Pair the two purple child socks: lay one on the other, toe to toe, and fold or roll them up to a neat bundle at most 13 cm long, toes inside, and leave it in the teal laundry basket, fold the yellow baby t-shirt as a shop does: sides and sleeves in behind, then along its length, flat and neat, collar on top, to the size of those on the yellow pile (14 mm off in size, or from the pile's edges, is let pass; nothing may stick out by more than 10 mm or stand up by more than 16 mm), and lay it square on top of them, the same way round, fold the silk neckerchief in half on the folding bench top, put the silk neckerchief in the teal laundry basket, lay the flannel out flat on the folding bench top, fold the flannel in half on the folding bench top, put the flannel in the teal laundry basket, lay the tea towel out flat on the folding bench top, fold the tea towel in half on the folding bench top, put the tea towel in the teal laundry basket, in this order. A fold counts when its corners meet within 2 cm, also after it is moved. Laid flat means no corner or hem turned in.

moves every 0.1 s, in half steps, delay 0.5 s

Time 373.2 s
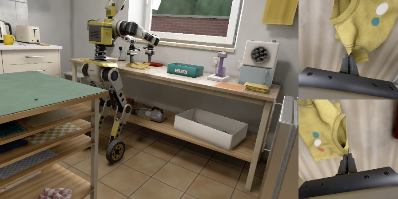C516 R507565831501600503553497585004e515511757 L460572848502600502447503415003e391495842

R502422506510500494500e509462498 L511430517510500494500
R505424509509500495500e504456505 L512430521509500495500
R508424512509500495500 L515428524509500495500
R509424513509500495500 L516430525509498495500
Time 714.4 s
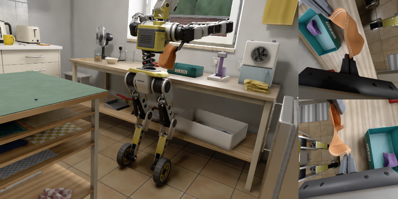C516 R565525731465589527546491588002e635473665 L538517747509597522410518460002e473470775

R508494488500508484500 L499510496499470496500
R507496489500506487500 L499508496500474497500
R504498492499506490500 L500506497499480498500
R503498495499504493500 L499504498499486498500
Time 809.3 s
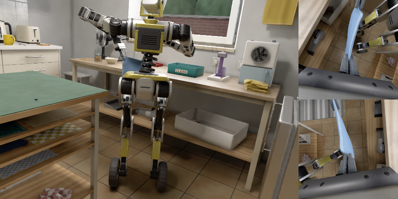C516 R492551698461591513538503592003e581524699 L453552713540590482462498407003e385475676

hold
hold
hold
hold
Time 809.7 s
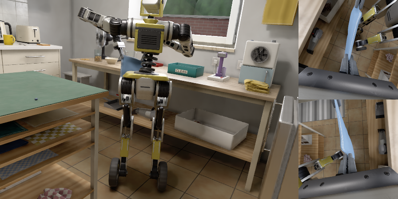C516 R491551697460591513538503592003e580524699 L452551714538590480461497408003e384475676

B501500499
B508500495
B521500488
B536499479
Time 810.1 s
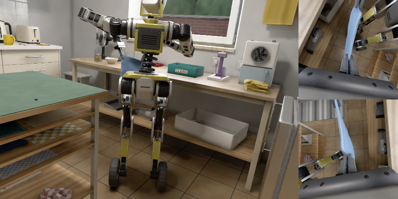C516 R491551697460591513538503592003e580524699 L452551713538590481461497408003e384475676

R501502504498500501500 B548499472
B555498468
L501500502500502500500 B557498467
B553499469
B545499473
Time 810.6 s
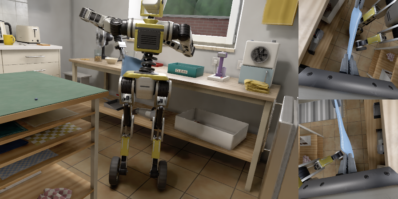C516 R493551705461591515541503591003e583524704 L455551723537590480458497409003e386475688

B532499480
R500498497 L497498497 B516499490
hold
hold
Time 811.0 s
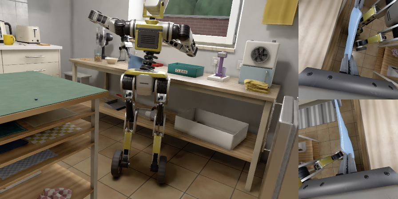C516 R503551730462591518550504587003e592524720 L467551751535590475449497414003e395475723

hold
hold
hold
hold
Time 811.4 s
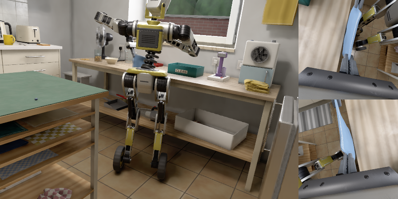C516 R507551739462591519553504585003e596524725 L472551761534590474445496416003e399475736

R500500500 L500500500
hold
hold
hold
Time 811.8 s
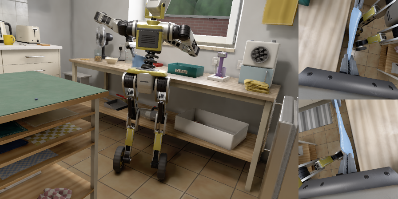C516 R507551738462591520553504585003e596524725 L472551761534590474446497416003e399475735

hold
hold
hold
hold
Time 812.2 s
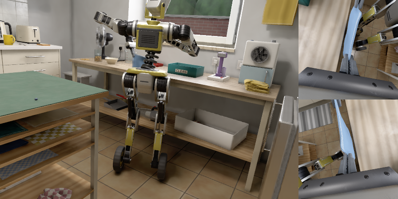C516 R507551738462591520553504585003e596524725 L472551761534590474446497416003e399475735

hold
hold
hold
hold
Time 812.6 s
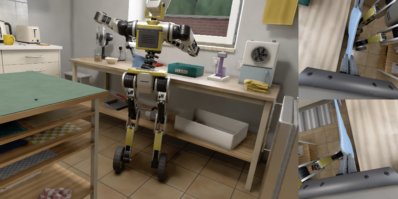C516 R507551739462591520553504585003e596524725 L472551761534590474446497416003e399475735

hold
hold
hold
hold
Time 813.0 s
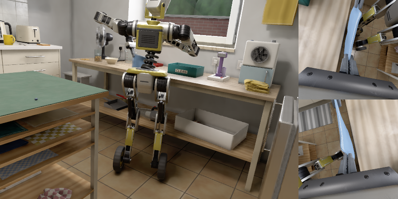C516 R507551738462591520553504585003e596524725 L472551761534590474446497416003e399475735

hold
hold
hold
hold
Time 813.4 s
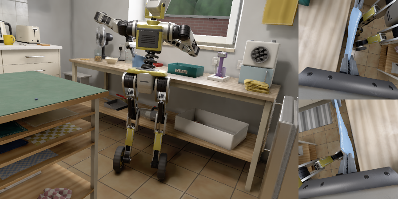C516 R507551738462591520553504585003e596524725 L472551761534590474446497416003e399475735

hold
hold
hold
hold
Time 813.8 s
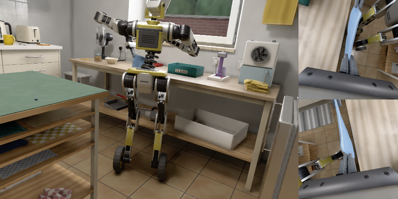C516 R507551738462591520553504585003e596524725 L472551761534590474446497416003e399475735

hold
hold
hold
hold
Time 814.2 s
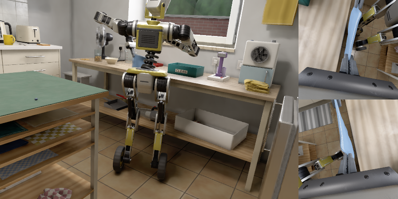C516 R507551738462591520553504585003e596524725 L472551761534590474446497416003e399475735

hold
hold
hold
hold
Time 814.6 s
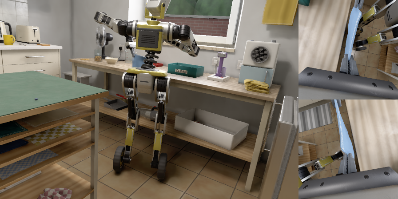C516 R507551738462591520553504585003e596524725 L472551761534590474446497416003e399475735

hold
hold
hold
hold
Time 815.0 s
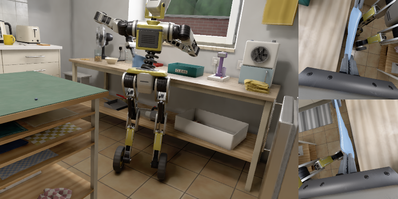C516 R507551738462591520553504585003e596524725 L472551761534590474446497416003e399475735

hold
R508506509497500500500 L505506512498500501500e512506514
R517512520494498502500 L511512525497502505500e520516527
R526520531491498502500 L518520537496502508500e530524538
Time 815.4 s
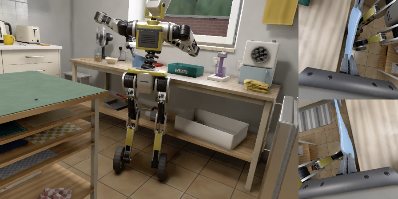C516 R507551738462591520553504585003e596524725 L472551761534590474446497416003e399475735

R531524537492500499500 L521524543496502508500e543518545
R535526541492500496500 L522528547498502510500e548514544
R536528543492498496500 L524528550499502508500e551510541
R533532542492498494500 L524530550504500507500
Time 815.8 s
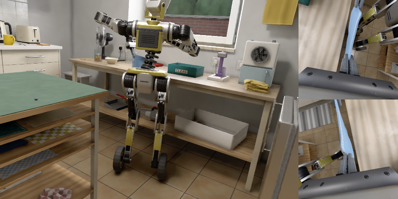C516 R509552741462591518552506585003e598524724 L473552763533591473445495416003e401477738

R532534541495500491500 L523530549505500506500
R533534542494500490500 L523534549505500506500
R535536544494500490500 L524536550505500506500
R534536547494500490500 L526534552505500506500
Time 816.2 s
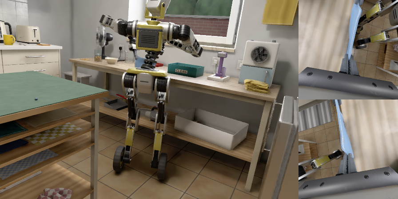C516 R515557749462592512552510585003e603524721 L479558772527592470444490417003e411480747

R534534547494500490500 L524532553506500508500
R534532547494500487500 L524530553506500508500
R536530546496500485500 L526530552508500506500
R536530546497500484500 L524528553510500505500
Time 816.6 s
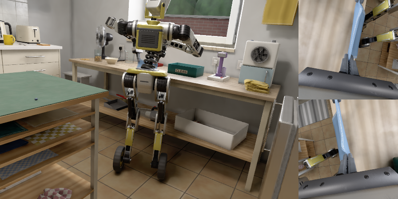C516 R521565759466594509552511585003e603524721 L485565782523593473445490417003e422484754

R536528546497500484500 L524526553512500505500
R535524544500502484500 L521522550512498505500
R532522541501502486500 L519520547514498504500
R530518538501500486500 L518516545514498504500
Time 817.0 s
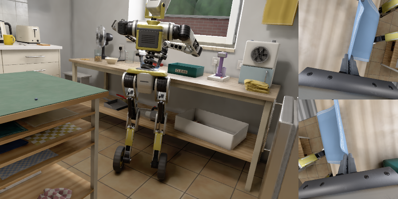C516 R528571769474596506552510585003e600524723 L491572792520595476445490417003e434489759

R528516536503500485500 L518514543514498504500
R530516535504502486500 L518512543515500503500
R528514534505502488500 L515514542515500503500
R527512532505502488500 L512512539515498503500
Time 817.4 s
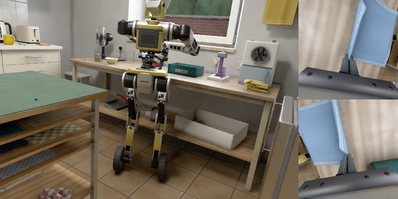C516 R534576779482598506553505584003e596522726 L498577802518597483446495416003e445494761

R523510527505502488500 L510512533515498503500
R518508521504500489500 L505510527513498502500
R514506514502500493500 L501508520
L498506513506500500500
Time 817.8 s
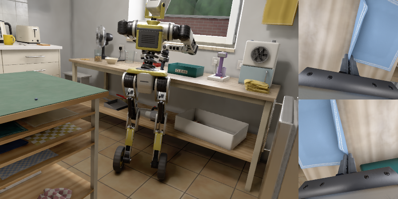C516 R539579786490599509554498584003e593521728 L503579810517598491446502416003e453498761

hold
hold
R504500502 L497504505
R503500503 L500502503503498503500
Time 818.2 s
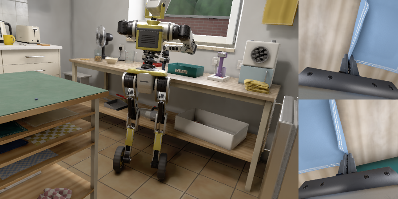C516 R542581791496599512554492584003e590521730 L506581814517599498447507416004e458500761

R500498503 L500502500
R498498501500500497510 L502502499501500502510
R498498501502500499505 L503502500503500500504
R498500501502500499510
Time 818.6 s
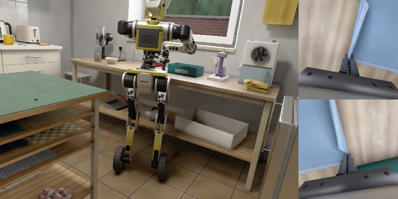C516 R542581791496599512554492584003e590521730 L506581814517598499446508416004e457500761

L498498501502500499503
R500500500502500499515 L498500501502500499516
R501500502
R503500503502500499500 L501500502502500499500
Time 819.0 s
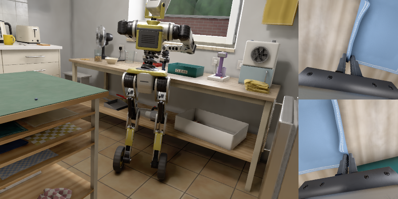C516 R542581792497599512554491584007e590520730 L507581814516599500447509416012e458499761

R505498509505500496500 L504498507506498498500
R509496513509502495500 L507498515509498495500
R514494520512502492500 L512496524512500495500
R518494524512500490504 L515494527515500496504
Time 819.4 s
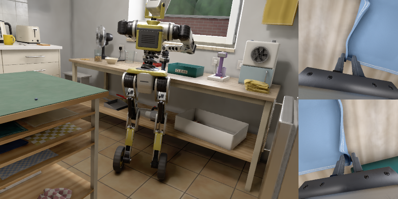C516 R542581792498599513554490584022e590520730 L507581814517599501447510416022e457499761

R517492523511500491500 L515490524515498496500
R511490517508500494506 L510488518512498498506
R505478509503500495500e501482507 L505480509
R500468503500500497508 L503470500503500503508
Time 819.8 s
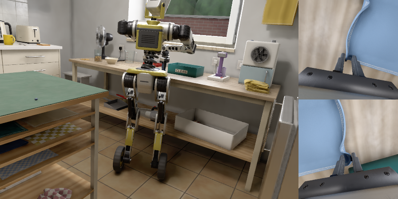C516 R544580795503598520554482582022e590520730 L509580818520598508448518417023e457499761

R496464498497500500500 L500464497501500504500
R496466495494502500510 L499464493500500506510
R491476489493500501500 L494474487498500507500
R484484482491500502511 L489484478496500508512
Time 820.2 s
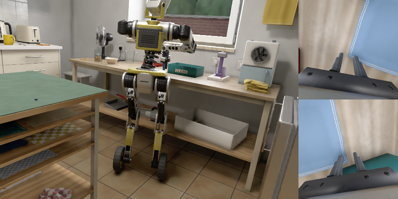C516 R546577798507597524553476581032e590517731 L511578821521597515449524417032e457497761

R477488470490500503500 L482490466493500511500
R471490459487500503512 L474490457489500512511e486468499
R466492450484500506500 L470490449488500513500
R464494449484500506508 L470492446488500513509
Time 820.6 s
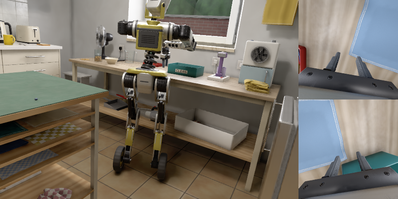C516 R545570797507598521553479582050e590514733 L510570819517597515448522418050e456491761

R467494452484500506500 L470494449489500512500
R469496458485500504504 L474496454491500511503e477490498
R477498467490500503500 L480498464491500508500
R483498477493500504500 L488500476494500505500
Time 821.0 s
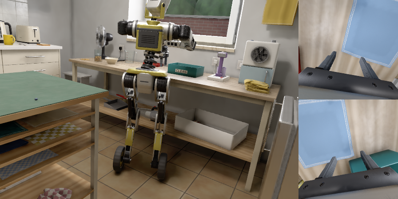C516 R538568788504599510554490584081e589514733 L504568809508599507446510416082e452484761

R492500488 L494498490
hold
L500500500
hold
